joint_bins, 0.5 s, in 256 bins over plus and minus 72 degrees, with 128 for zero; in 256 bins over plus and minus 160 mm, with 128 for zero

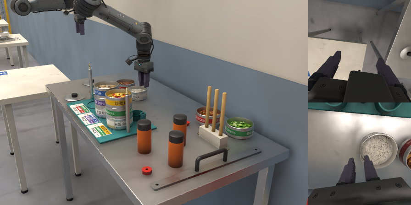R joints 9 42 -22 64 -58 -38 48, 376 -450 91, 0 0 -100, -31 95 0, 25. L joints -29 -5 10 129 4 -99 -15, 257 296 259, 0 0 -100, 0 -100 0, 94. Torso joints 759. Base. Camera -255 -1765 583, 43 82 -38, 89 -46 0

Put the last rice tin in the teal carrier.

132 123 123 115 138 131 118 0 128 128 128 128 128 128 128 255 128 128 128 128
